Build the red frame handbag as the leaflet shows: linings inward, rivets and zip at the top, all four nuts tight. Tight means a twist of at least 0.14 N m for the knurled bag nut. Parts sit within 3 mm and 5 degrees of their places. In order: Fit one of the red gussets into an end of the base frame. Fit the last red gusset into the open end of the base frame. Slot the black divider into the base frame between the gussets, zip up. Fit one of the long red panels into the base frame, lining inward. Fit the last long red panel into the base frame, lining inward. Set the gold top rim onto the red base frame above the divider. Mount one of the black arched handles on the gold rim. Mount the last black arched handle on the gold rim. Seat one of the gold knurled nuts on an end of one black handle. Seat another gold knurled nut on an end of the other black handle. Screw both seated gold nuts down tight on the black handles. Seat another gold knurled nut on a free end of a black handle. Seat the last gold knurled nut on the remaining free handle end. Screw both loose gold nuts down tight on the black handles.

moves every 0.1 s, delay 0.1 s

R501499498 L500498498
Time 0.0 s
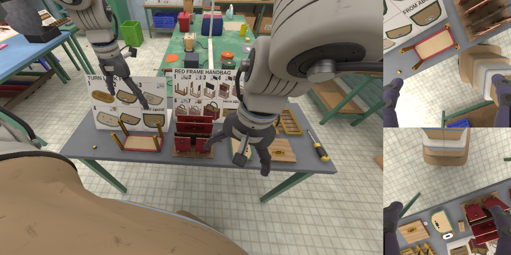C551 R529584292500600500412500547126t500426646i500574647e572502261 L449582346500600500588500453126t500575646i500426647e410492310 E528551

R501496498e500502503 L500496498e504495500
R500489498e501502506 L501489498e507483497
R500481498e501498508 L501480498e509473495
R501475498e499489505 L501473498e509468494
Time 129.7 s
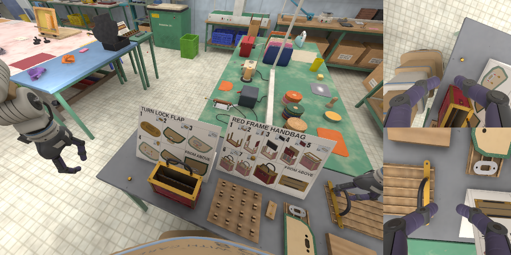C548 R645646293500600500405500532026t500478646i500521647e641544249 L410609308499600500500500600020t500518646i500482647e373521274 E500548

hold
hold
hold
hold
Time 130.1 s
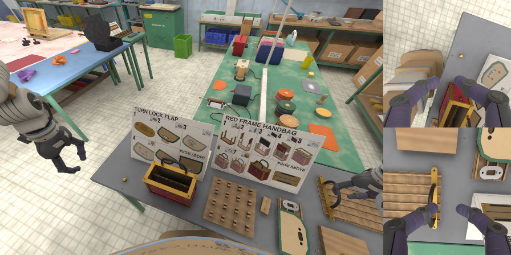C548 R645645293500600500405500531026t500478646i500521647e644544249 L411610308500600499500501600020t500518646i500482647e376521273 E500548

hold
hold
hold
hold
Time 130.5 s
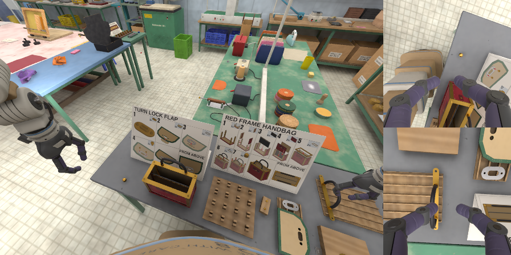C548 R645645293500600500405500532026t500478646i500521647e643544249 L411609308500600500500500600020t500518646i500482647e375521273 E500548

R505500505
R514503511
R521505517
R524506520
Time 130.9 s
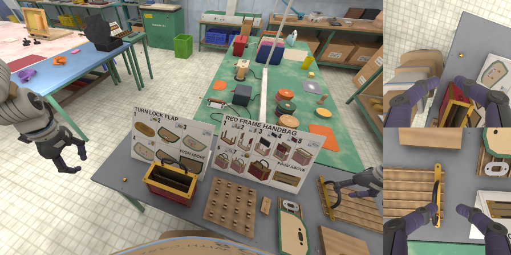C548 R651647298500600500405500532026t500478646i500521647e641545255 L411609308500600499500501600020t500518646i500482647e375521273 E500548

R521505517
R516503513
R508500506
hold
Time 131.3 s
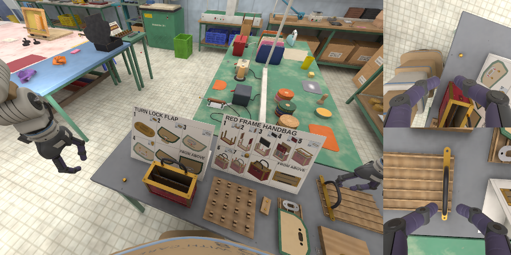C548 R657649303500600500405500531026t500478646i500521647e638547262 L411609308500600499500501600020t500518646i500482647e375521273 E500548

R499498499
hold
R499500499
R499507499
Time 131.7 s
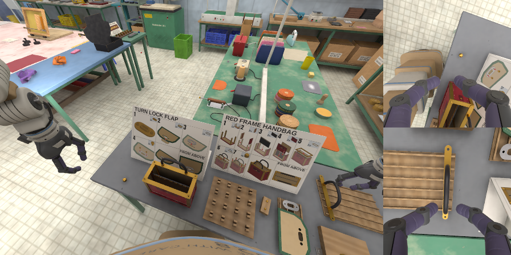C548 R658649303500600500405500532026t500478646i500521647e638547263 L411609308500600499500501600020t500518646i500482647e375521273 E500548

R500514499
R499519498
R499518498
R499516499
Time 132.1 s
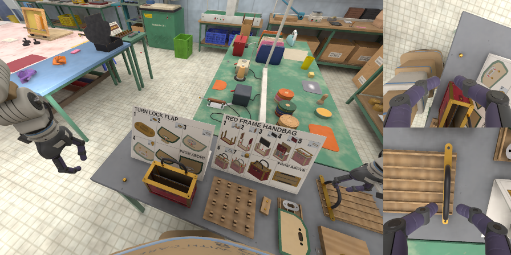C548 R658657303500600500405500531026t500478646i500521647e635552265 L411609308500600499500501600020t500518646i500482647e375521273 E500548

R499512498
R499506498
hold
R499498499
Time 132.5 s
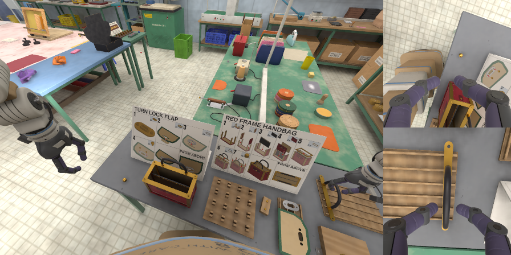C548 R658660303500600500405500532026t500478646i500521647e634554266 L411609308500600499500501600020t500518646i500482647e375521273 E500548

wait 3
R500498499
hold
R500498498
hold
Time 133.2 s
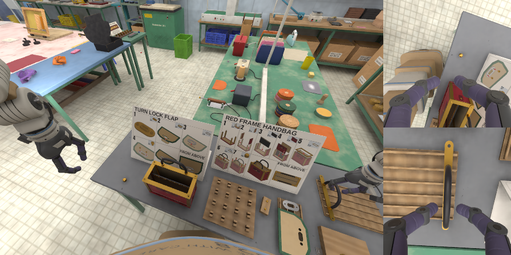C548 R658660303500600500405500532026t500478646i500521647e634554266 L411609308500600499500501600020t500518646i500482647e375521273 E500548

hold
hold
Rt500505500i500495500
hold
Rt500505500i500495500
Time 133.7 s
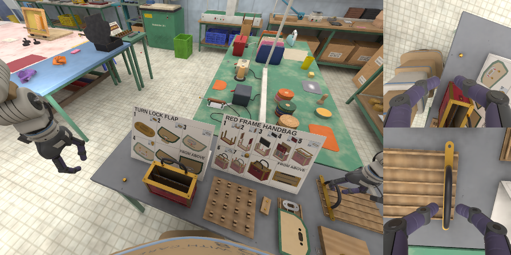C548 R658660303500600500405500532019t500482646i500518647e634554266 L411609308500600499500501600020t500518646i500482647e375521273 E500548

Rt500505500i500495500
R499498499t500505500i500495500
Rt500505500i500495500
Rt500505500i500495500
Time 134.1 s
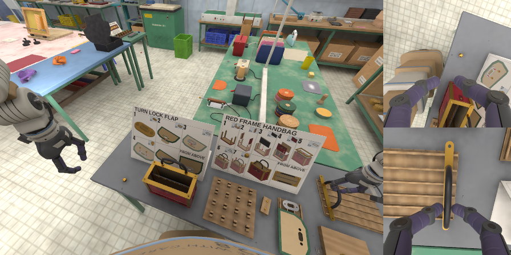C548 R658660303500600500405500532009t500487646i500513647e634554266 L411609308500600499500501600020t500518646i500482647e375521273 E500548

Rt500503499i500495498
Rt500510495i500485493
Rt500516491i500475486
Rt500519490i500473485
Ri500473485
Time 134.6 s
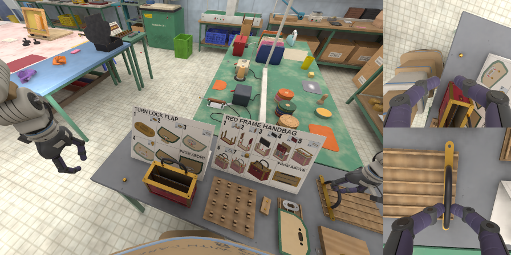C548 R658660303500600500405500532005t500490645i500511646e634554266 L411609308500600499500501600020t500518646i500482647e375521273 E500548

hold
hold
R499487499
R499474499
R499462499
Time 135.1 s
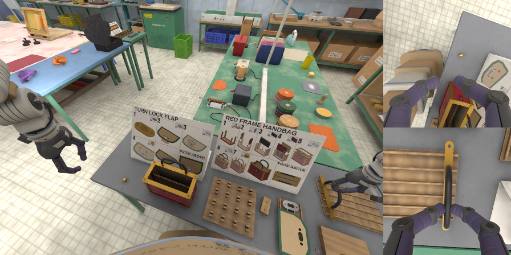C548 R658657303500600500405500532005t500490645i500511646e636551264 L411609308500600499500501600020t500518646i500482647e375521273 E500548

R499455498
R498451498
R495452497
R483459491499495500500
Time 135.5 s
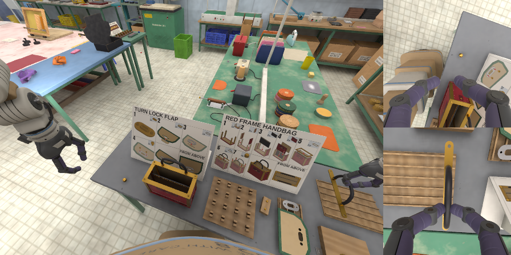C548 R658640303501600501405500532005t500490645i500511646e640542257 L411609308500600499500501600020t500518646i500482647e375521273 E500548

R470469483499490500500
R458482477500486500500
R451491476500485500500
R446495480499484501500
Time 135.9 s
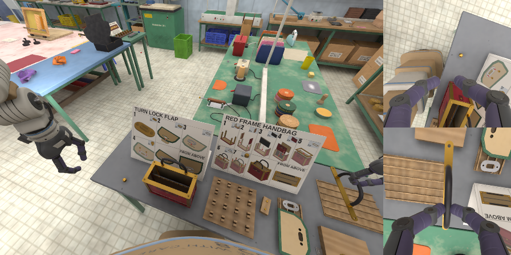C548 R645630296501600501402501517005t500490645i500511646e644541245 L411609308500600499500501600020t500518646i500482647e375521273 E500548

R443496485499483501500
R442497492499483501500e497495514 Le501499501
R441497497499483501500e494492526
R441495500499483501500
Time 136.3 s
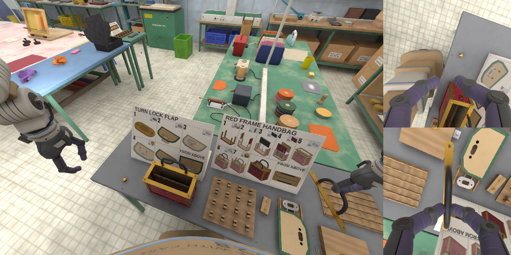C548 R622629292501600501400502494005t500490645i500511646e643539249 L411609308500600499500501600020t500518646i500482647e375521273 E500548

R442496500499483501500
R441496501500483501500
R441496501499484502500
R441496501499484502500e470492550
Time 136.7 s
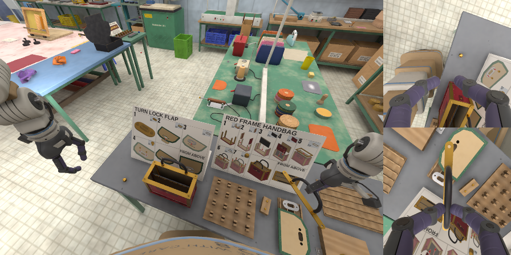C548 R599627293501600501405502470005t500490645i500511646e636537266 L411609308500600499500501600020t500518646i500482647e375521273 E500548

R442496501499484501500e464492551
R443495501500483500500e459494549
R441496501500483501500e453495546
R442496501500484501500e447488541
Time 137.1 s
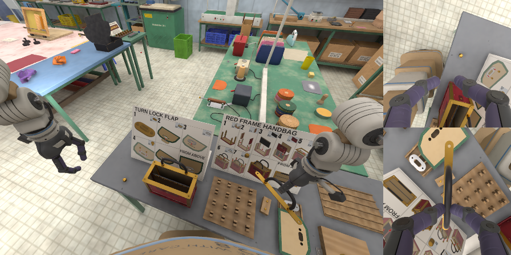C548 R576626294501600501414501448005t500490645i500511646e619534287 L411609308500600499500501600020t500518646i500482647e376521273 E500548

R443496501500484501500e443487536
R445495502500484501500e445491528
R444496501500484501500
R444496501500483500500
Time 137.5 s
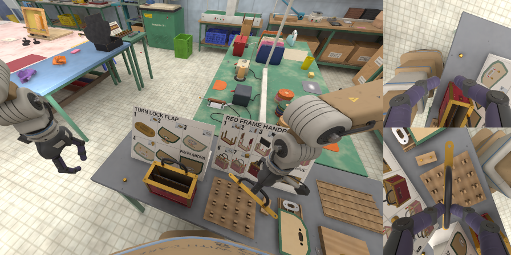C548 R552625295500600500428501430005t500490645i500511646e595530300 L411610308500600499500501600020t500518646i500482647e376521273 E500548

R443495501500483500500
R445495501500484501500
R445496501500484501500
R446496502500484501500
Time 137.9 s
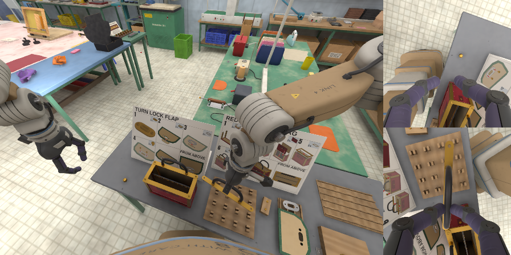C548 R529624296501600500447500415005t500490645i500511646e572530303 L411610307500600499500501600020t500518646i500482647e376521273 E500548

R451496501501485501500e453498495
R461497501501488501500e464495494
R474497500501492501500e474498494
R487498500
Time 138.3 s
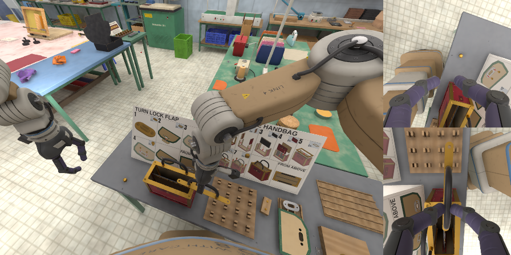C548 R510623297501600500464500407005t500490645i500511646e556529301 L411610307500600499500501600020t500518646i500482647e376521273 E500548

R497498499
hold
hold
hold
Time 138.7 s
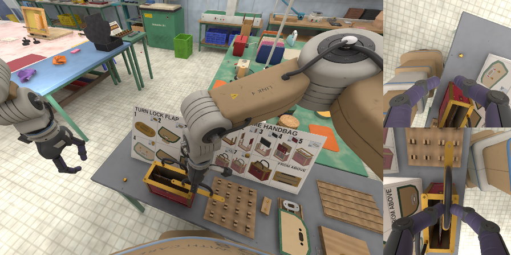C548 R507623297500600501466501406005t500490645i500511646e555529301 L411610308500600499500501600020t500518646i500482647e376521273 E500548

hold
R502499499
R503500499
hold
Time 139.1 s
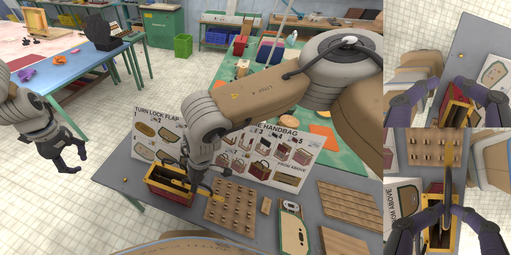C548 R508623297500600501466501406005t500490645i500511646e556529301 L411610307500600499500501600020t500518646i500482647e376521273 E500548

hold
hold
B500504500
B502515500
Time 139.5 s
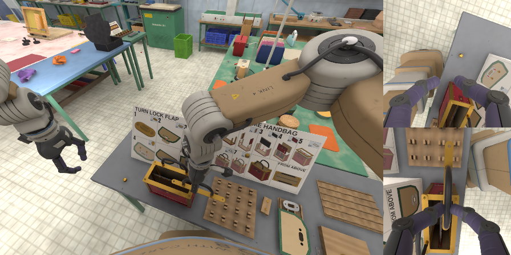C548 R508623297500600501466501406005t500490645i500511646e555529301 L411609307500600499500501600020t500518646i500482647e376521273 E500548

B505531500
B507544500
B507551500
B507551500
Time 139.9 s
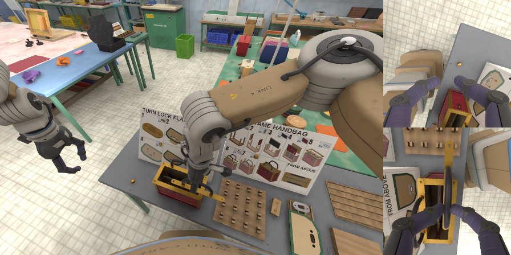C548 R507623297500600501466501406005t500490645i500511646e554529301 L411610308500600499500501600020t500518646i500482647e376521272 E500548

B507546500
B505532501
B502516501
hold
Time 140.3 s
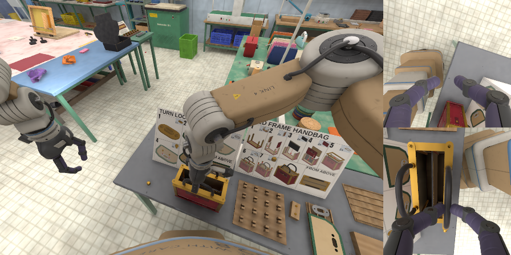C548 R510623297500600501466501406005t500490645i500511646e559529301 L413610307501600499500501600020t500518646i500482647e379520273 E500548

hold
hold
hold
hold
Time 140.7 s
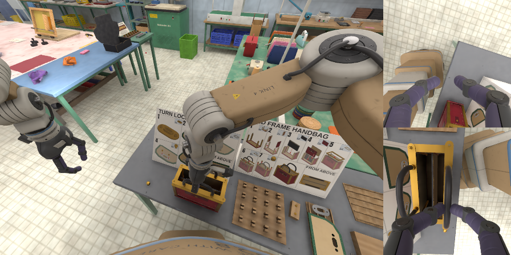C548 R508623297500600501466501406005t500490645i500511646e555529301 L411609308500600499500501600020t500518646i500482647e376521273 E500548

hold
hold
hold
hold
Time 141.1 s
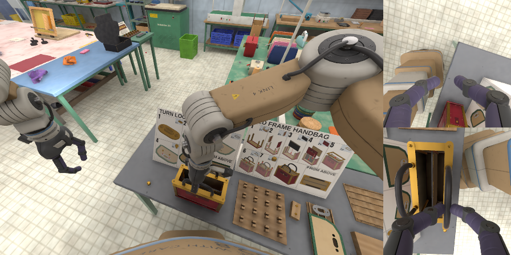C548 R508623297500600501466501406005t500490645i500511646e556529301 L411610307500600499500501600020t500518646i500482647e376521273 E500548

hold
R501503500
R502507501499500501500
R502506500
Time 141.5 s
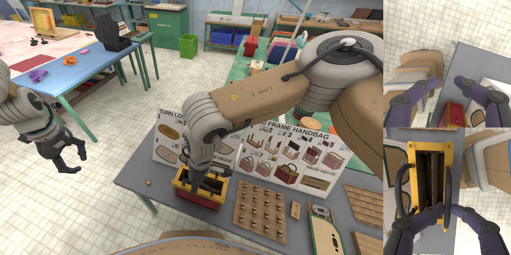C548 R508624297500600500466500406005t500490645i500511646e556530301 L411610308500600499500501600020t500518646i500482647e376521273 E500548

hold
hold
hold
hold
hold
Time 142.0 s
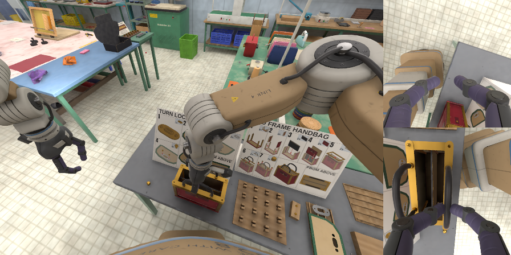C548 R508625297499600500466499406005t500490645i500511646e556531301 L411610307500600499500501600020t500518646i500482647e376521273 E500548

R502501500500499500500
R502503500
R502505499
R501505498
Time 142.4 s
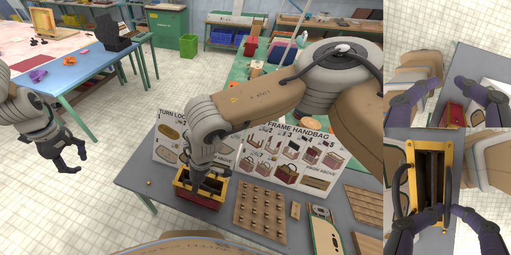C548 R508627298499600499467499406005t500490645i500511646e556532302 L411610307500600499500501600020t500518646i500482647e376521273 E500548

R501505499
R501504499
R501502499
hold
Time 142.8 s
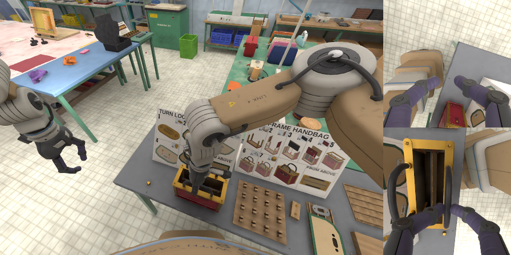C548 R508629298499600500467499406005t500490645i500511646e556534302 L411610307500600499500501600020t500518646i500482647e376521273 E500548

hold
Rt500509496i500485494
Rt500501500i500499500
Rt500498500i500502500
Rt500496500i500504500
Rt500494500i500505500
Rt500494500i500505500
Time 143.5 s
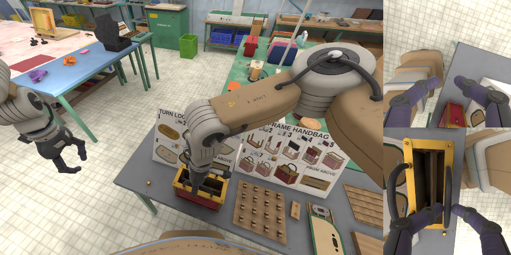C548 R508629298499600500467499406013t500485646i500515646e556534302 L411610308500600499500501600020t500518646i500482647e376521273 E500548

Ri500503500
hold
hold
hold
R502488499t500495500i500505500
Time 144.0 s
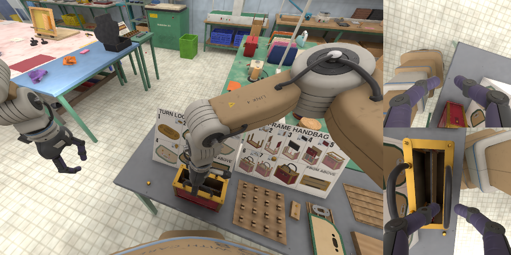C548 R508629298499600500467499406020t500481646i500518646e556534302 L411610307500600499500501600020t500518646i500482647e376521273 E500548

R502476499
R504465501
R508461505499499499500
R519468517499493499500
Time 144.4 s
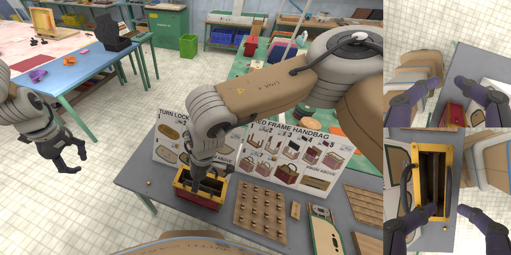C548 R510617299500600500467500406029t500476646i500523647e559525301 L411610307500600499500501600020t500518646i500482647e376521273 E500548

R529478528500486500500
R537487535500483500500
R540491537500483500500
R540493538500483500500
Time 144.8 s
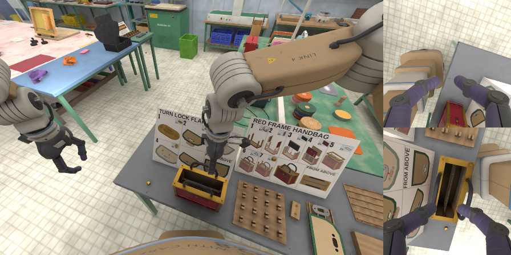C548 R523610312500600499488499401030t500476646i500523647e572520301 L411610308500600499500501600020t500518646i500482647e376521273 E500548

R539493537501483499500e520491497
R540492538501482499500e516490496
R539492538501483500500
R540493537501483500500
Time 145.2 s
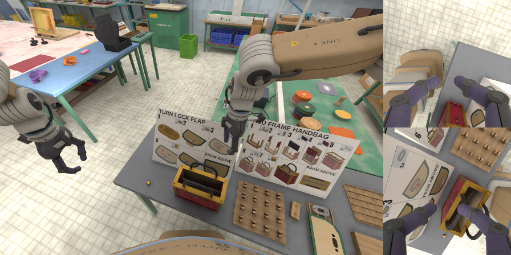C548 R539608329500600499512499401030t500476646i500523647e580516300 L411610307500600499500501600020t500518646i500482647e376521272 E500548

R540493537501483500500
R538493536501483499500
R534493533501485499500
R527494526501488499500
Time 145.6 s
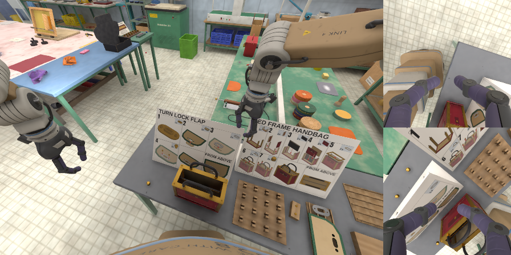C548 R554605344500600499535499406030t500476646i500523647e581516299 L411610307500600499500501600020t500518646i500482647e376521272 E500548

R520495518501491500500e494507503
R511497507e497507503
hold
hold
